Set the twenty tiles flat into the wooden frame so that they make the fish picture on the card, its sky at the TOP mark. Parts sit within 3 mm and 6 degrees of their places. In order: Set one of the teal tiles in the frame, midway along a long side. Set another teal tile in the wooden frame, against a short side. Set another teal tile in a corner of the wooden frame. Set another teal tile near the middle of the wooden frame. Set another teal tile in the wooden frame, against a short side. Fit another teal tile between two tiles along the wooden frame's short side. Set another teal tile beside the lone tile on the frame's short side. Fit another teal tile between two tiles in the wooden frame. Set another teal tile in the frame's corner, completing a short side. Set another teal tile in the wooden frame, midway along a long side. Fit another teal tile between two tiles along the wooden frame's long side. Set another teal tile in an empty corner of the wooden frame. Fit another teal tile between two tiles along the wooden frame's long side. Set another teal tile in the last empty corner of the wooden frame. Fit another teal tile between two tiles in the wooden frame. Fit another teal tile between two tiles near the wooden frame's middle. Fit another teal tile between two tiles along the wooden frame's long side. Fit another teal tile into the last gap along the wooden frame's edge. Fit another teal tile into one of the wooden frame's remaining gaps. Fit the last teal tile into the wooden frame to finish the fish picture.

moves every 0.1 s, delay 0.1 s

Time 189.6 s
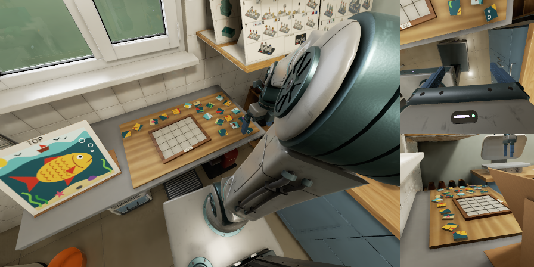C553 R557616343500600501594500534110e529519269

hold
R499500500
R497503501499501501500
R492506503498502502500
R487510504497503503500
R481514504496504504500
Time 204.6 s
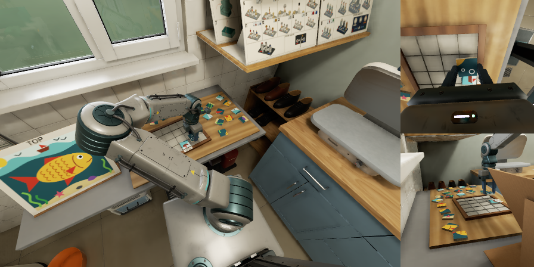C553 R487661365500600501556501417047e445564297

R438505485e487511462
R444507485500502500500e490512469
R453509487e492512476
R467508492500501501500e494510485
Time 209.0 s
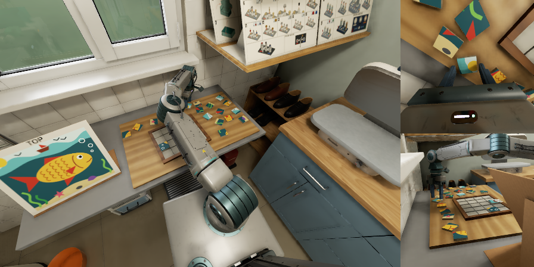C553 R479667441492600503469500405055e470598352

hold
hold
R500504499500497499500
R501508499500496499500
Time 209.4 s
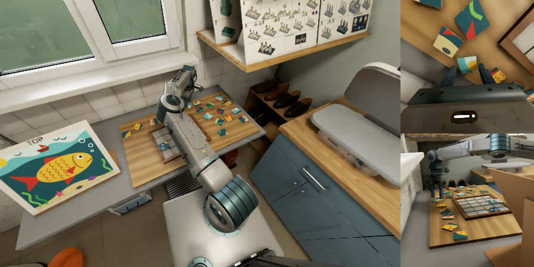C553 R479667441492600503470501404055e470598352

R500509499500497500500
R500506500
R500503500
R500501500500500500486
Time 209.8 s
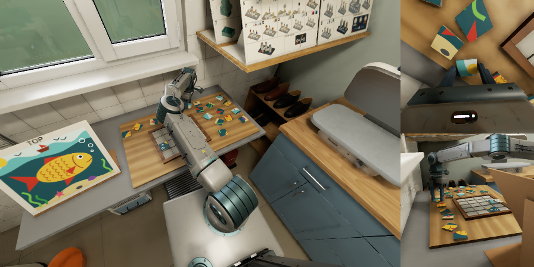C553 R479670440492600503473501404055e470600352

hold
hold
hold
R500498500
R500491500500500500490
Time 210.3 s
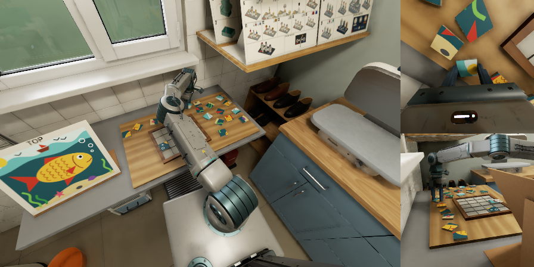C553 R479670440492600503473501404047e470600352

R501484499
R503482493500497500500
R505485485500494500500
R509488471500490500500e480482480
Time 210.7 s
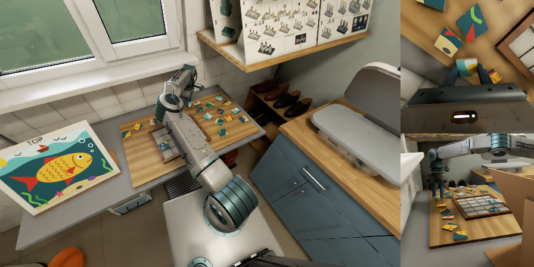C553 R480664437492600503477501403047e468594350

R514491458500486500500e474479472
R517493446500482500500e473474467
R519495439499480499500e477470465
R521498435499478499500e481471465
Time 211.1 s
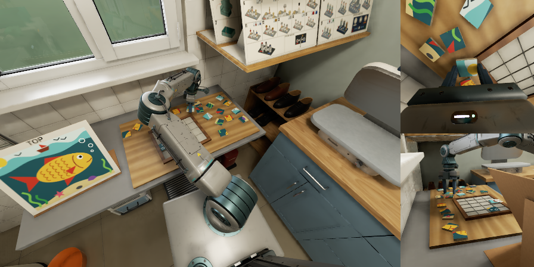C553 R486661416491600501502502400047e457583336

R522500435499478499500e486473467
R522502435499478500500e489474468
R521504436499478500500e493475471
R519506442499480499500e495479475
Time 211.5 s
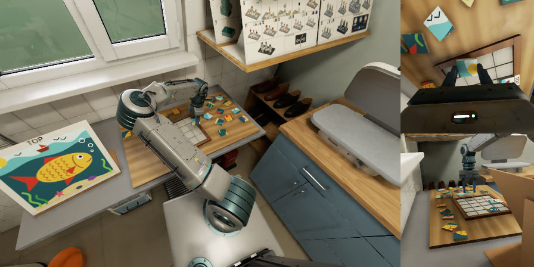C553 R495662388491600499534502406047e452571322

R516508451499483499500e497485481
R512508465499488499500
R508507479499493499500
R504504490
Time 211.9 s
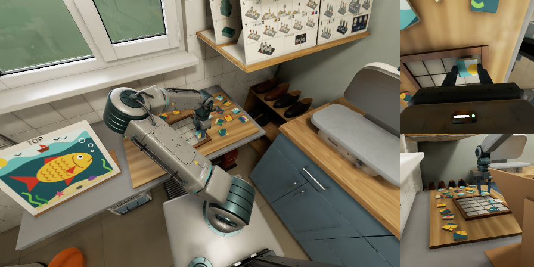C553 R500665372493600496551500414047e451567317

R501501497500499500500
hold
hold
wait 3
R501504500
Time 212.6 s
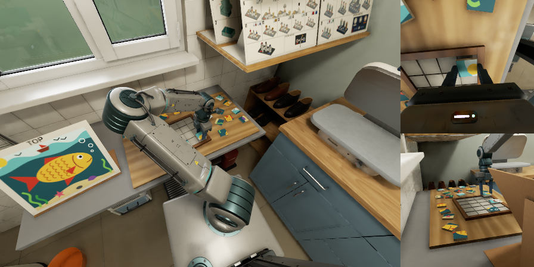C553 R501665372493600496551500414047e451566316

R502508500
R502507500
R501504500
R501502500
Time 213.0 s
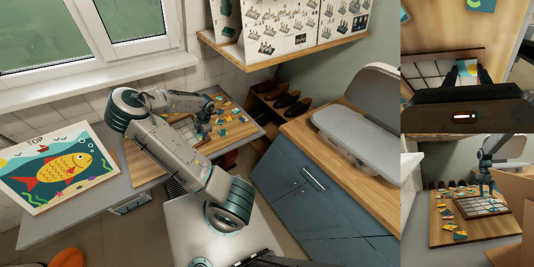C553 R501668372493600496551500414047e452567318

R501501500500500500510
R500500500500500500508
R500499500
R501495501
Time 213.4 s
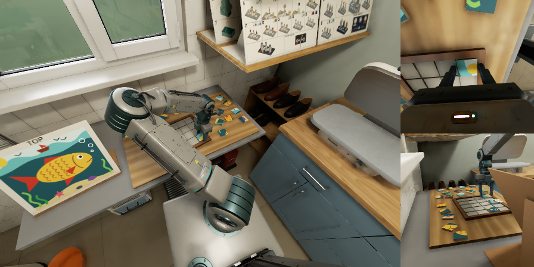C553 R501668372493600496551500414055e452567318

R504491503
R512490510501501500500e505500507
R520491518501502499500
R531493527501503498500
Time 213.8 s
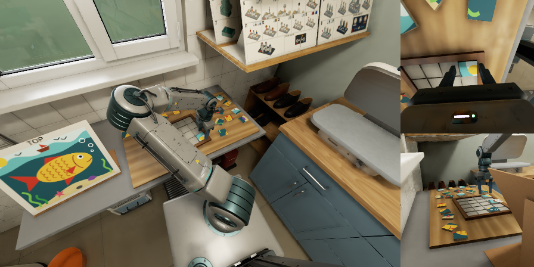C553 R506664376494600497550501414055e454567321

R540494534501503498500e522509536
R545496539501504498500e525513540
R546498541501504498500e529515541
R546501540501504497500e531517539
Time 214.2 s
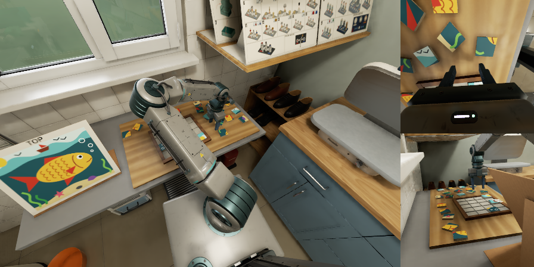C553 R524662391497600498545500411055e465572337

R546504539502504497500e532518536
R541507536502503498500e531519532
R535510530501503498500e529519527
R525510522e521514518
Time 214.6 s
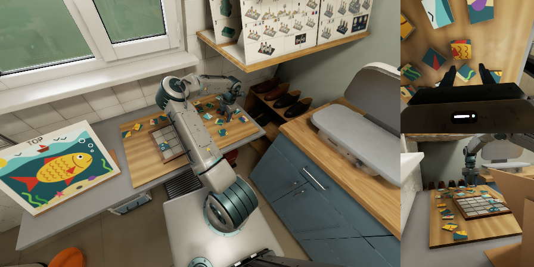C553 R542665406500600499541499409055e478580351

R515507513501501499500e513509511
R506504506e505504504
Re500501500
hold
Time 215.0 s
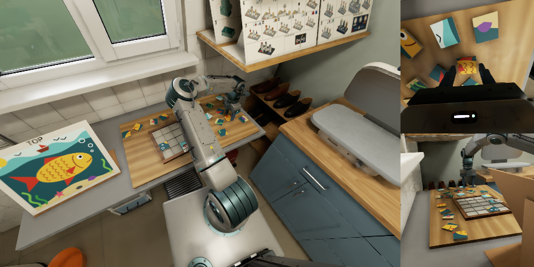C553 R546667410501600500540500408055e482583354

hold
hold
R500503500
R500507500501501500500
R500508500
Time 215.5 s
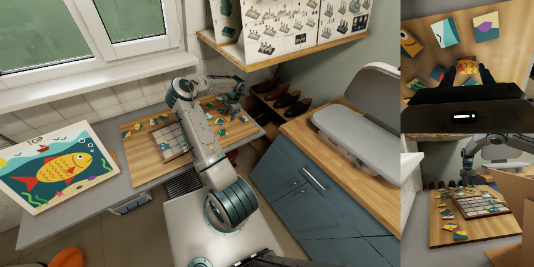C553 R546668410501600500540500408055e482583355

R500507500
hold
R500502500500500500486
R500500500
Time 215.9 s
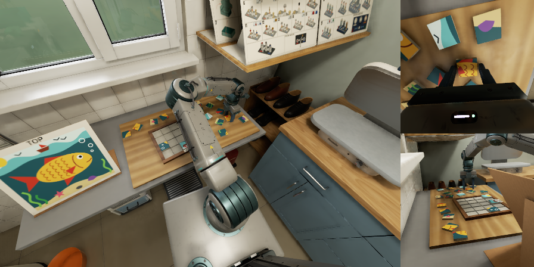C553 R546670410501600501539501408055e482584355

hold
hold
R500499500
R500491500
R499484500500499500490
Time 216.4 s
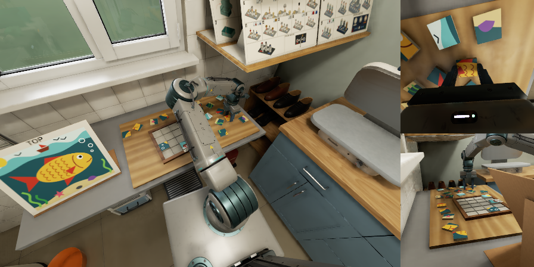C553 R546670410501600501539501408047e482583355

R493482497500496500500e495491494
R485485495500491500500e489490490
R471488490499483500500e481486483
R459491484499475500500e473483475
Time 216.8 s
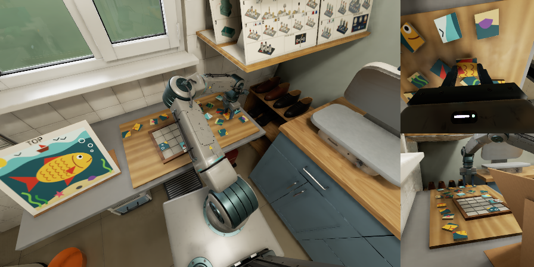C553 R542663409501600501548501412047e477578350

R447493479500468500500e468480467
R441496477500464500500e467479462
R438497476499462500500e469480460
R438498477499462500500e473482460
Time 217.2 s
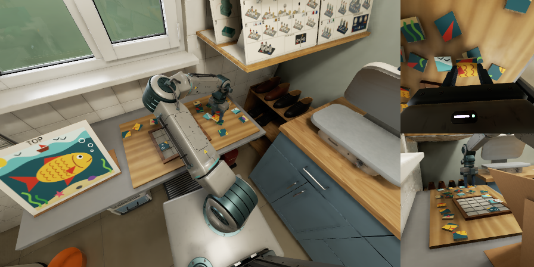C553 R519661400501600501583500445047e463569334

R438500477500462500500e477483459
R438501476500462500500e480485460
R438503476499462500500e483487462
R439505477499463500500e486490466
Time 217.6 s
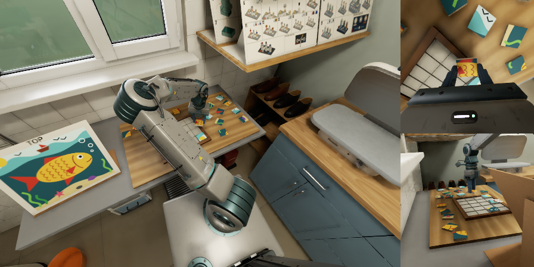C553 R492661390501600501600499499047e454563317

R445507479500466500500e488494471
R453509482500471501500e490497477
R466508488500480501500
R479506493500488500500
